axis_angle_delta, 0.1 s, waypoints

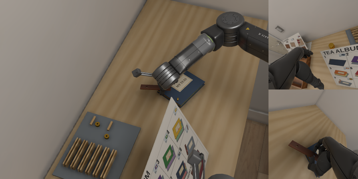R 451 -444 54, 0 0 -100, -32 -95 0, 9, tips 18 30 107, 18 63 109, 6 45 63, -10 43 56, -22 42 51. L 588 171 318, 0 0 -100, -100 0 0, 96, tips 15 12 123, 21 -106 124, 4 -106 125, -13 -107 122, -28 -104 102. Base. Camera 649 405 1116, -6 -63 -78, -99 13 -2

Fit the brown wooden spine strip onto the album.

right position: -3.3 1.9 0.0; rotation: 0.02 0.01 -1.00 18.1; gripper: 0.0; thumb: 0.0 0.9 -0.4; index: 0.1 -1.0 -0.5; middle: 0.0 -0.1 0.0; ring: 0.0 0.0 -0.1; little: 0.1 0.0 -0.1
left position: 0.0 0.0 0.0; rotation: 0.09 -0.99 0.10 0.2
base: 0.0 0.0 0.0
